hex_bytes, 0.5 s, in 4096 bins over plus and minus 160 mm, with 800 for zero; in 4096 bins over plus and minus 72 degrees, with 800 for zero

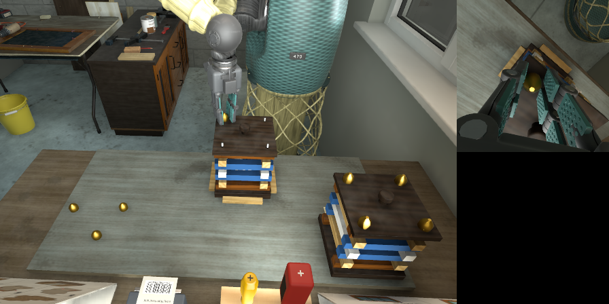R -9 468 689, 0 100 0, 93 0 35, 25. Base. Camera 1514, 0 67 74, 100 0 0

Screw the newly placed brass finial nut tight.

8057FD8058007FDD03FFF800800800
